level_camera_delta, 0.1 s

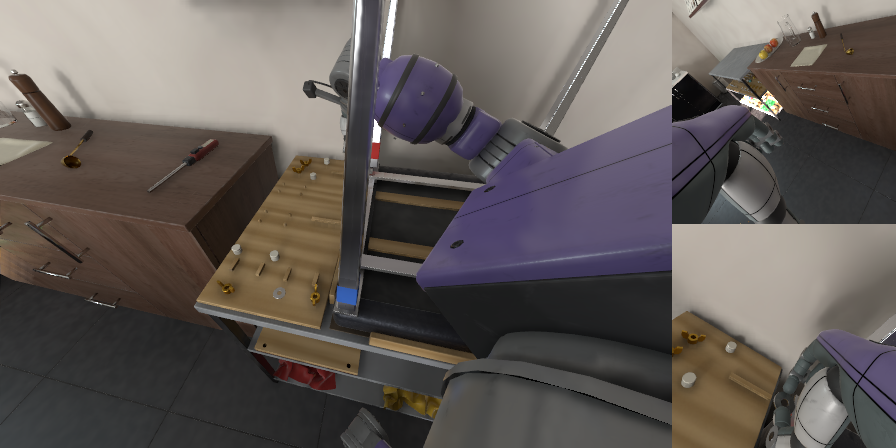R 34 275 552, -4 100 4, 24 -2 97, 9, tips 18 30 107, 18 63 108, 7 45 64, -10 43 57. L -498 -55 -195, 0 100 0, 77 0 -64, 96, tips 15 12 123, 21 -106 124, 4 -106 125, -13 -107 122. Base. Head -50 45. Camera 411, 0 71 71, 100 0 0

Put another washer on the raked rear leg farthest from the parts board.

R512500487497494500491t500502498i501495498m500500500r500500500 L500500501 B500500500
